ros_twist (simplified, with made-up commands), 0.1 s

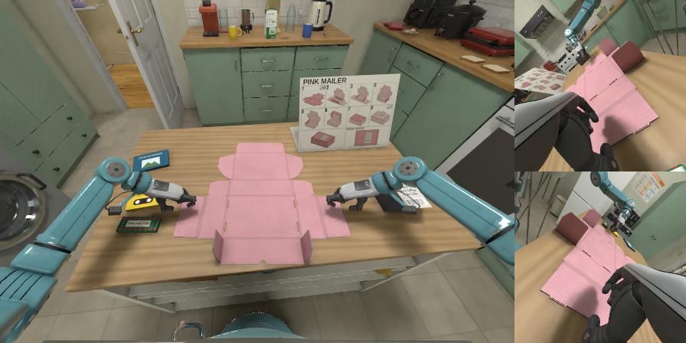R 466 -280 825, 1 8 -100, 17 98 8, 27, tips 16 18 106, 16 76 107, 6 44 74. L 464 253 826, 1 -8 -100, -17 98 -8, 26, tips 16 -18 106, 16 -75 108, 6 -44 74. Base. Head 0 49. Camera 140 0 1379, 66 0 -75, 0 -100 0

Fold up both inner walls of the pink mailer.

right_twist: {linear: {x: 0.000, y: 0.028, z: -0.069}, angular: {x: 0.00, y: 0.00, z: 0.00}}
right_gripper: {position: 0.027}
right_thumb: {thumb_x: 0.000, thumb_y: 0.000, thumb_z: 0.000}
right_index: {index_x: 0.000, index_y: 0.000, index_z: 0.000}
right_middle: {middle_x: 0.000, middle_y: 0.000, middle_z: 0.000}
left_twist: {linear: {x: 0.000, y: -0.021, z: -0.070}, angular: {x: 0.00, y: 0.00, z: 0.00}}
left_gripper: {position: 0.026}
left_thumb: {thumb_x: 0.000, thumb_y: 0.000, thumb_z: 0.000}
left_index: {index_x: 0.000, index_y: 0.000, index_z: 0.000}
left_middle: {middle_x: 0.000, middle_y: 0.000, middle_z: 0.000}
cmd_vel: {linear: {x: 0.000, y: 0.000}, angular: {z: 0.00}}
head: {pan: 0.00, tilt: 0.00}
